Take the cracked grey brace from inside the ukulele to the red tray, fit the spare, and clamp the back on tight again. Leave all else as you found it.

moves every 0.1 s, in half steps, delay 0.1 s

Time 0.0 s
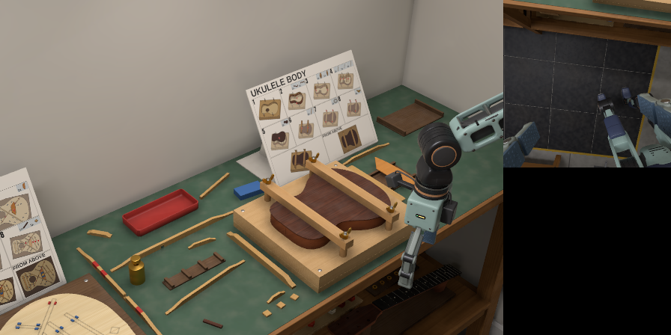C534 R585750534500600500548500588138e664641537

hold
B502501500
B507505500
B514510500
B522516500
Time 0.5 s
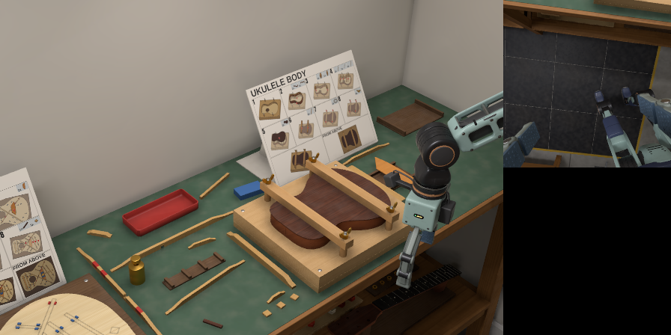C534 R583750534500600500548500588138e663641537

B529521500
B535525501
B539527501
B543531500
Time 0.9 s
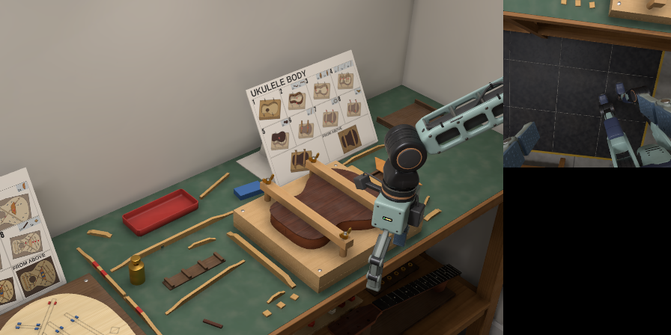C534 R567750532500600500548500588138e648641535

B547534500
B550536500
B552537501
B553537501
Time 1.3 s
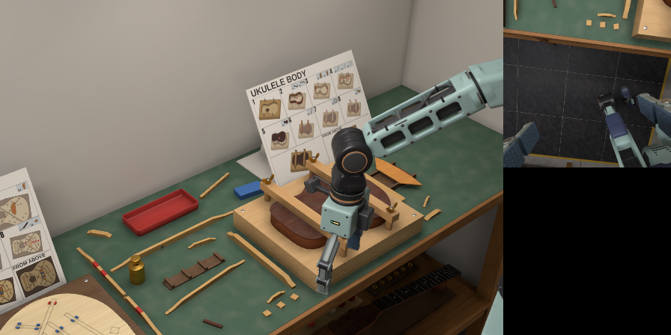C534 R542750528500600500548500588138e624641532

B553537501
B550535500
B547534500
B544532500
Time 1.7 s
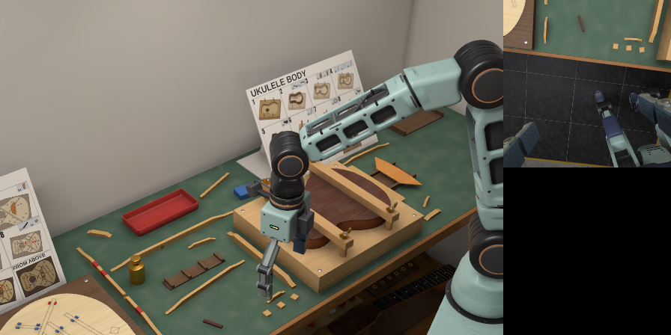C534 R515750525500600500547500588138e597641529

B540528501
B534524501
B528520500
B522516500
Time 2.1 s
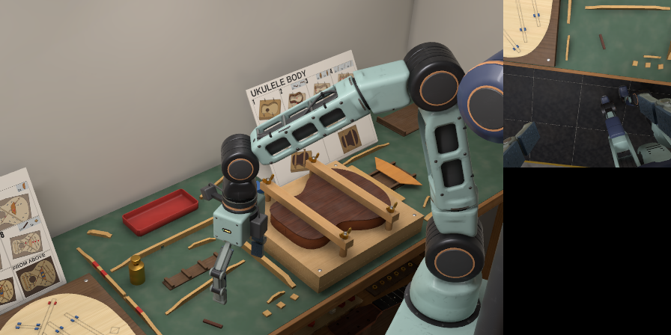C534 R495750522500600500547500588138e575641527

B515511500
B508506500
hold
hold
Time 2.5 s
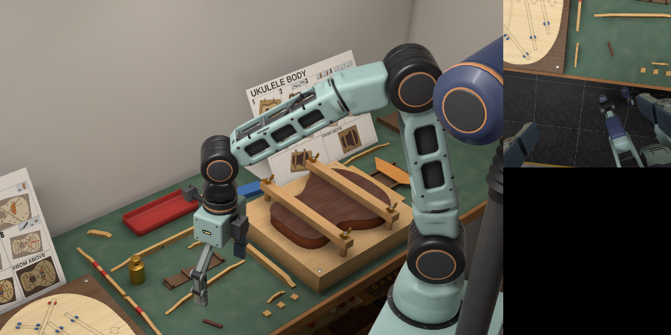C534 R487750521500600500547500588138e567641525

hold
hold
hold
R520504522500516500460
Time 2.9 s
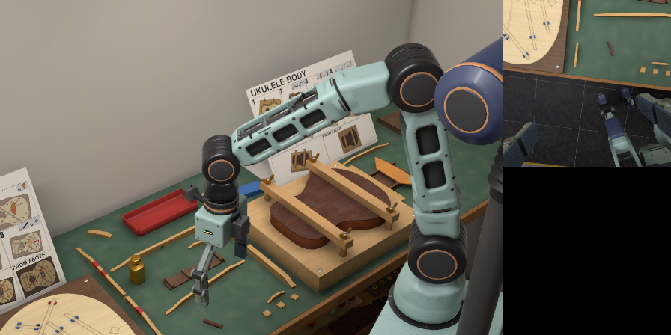C534 R488750521500600500547500588138e567641525

R543506545500534500460
R562508564500546500460
R572512576500554500460
R575514582500560500460
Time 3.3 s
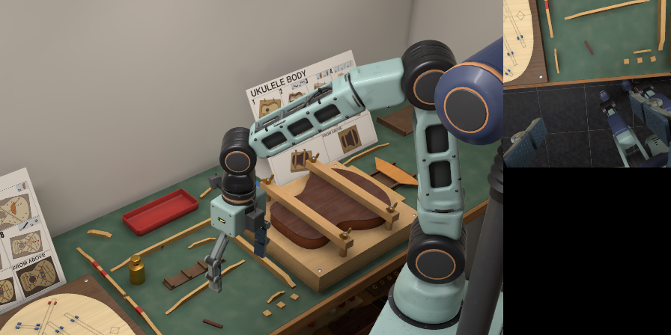C534 R498751532500600500569501572115e573639525

R577512581499560498460
R577512581499560498460
R575512580501558498460
R575512580501558498468
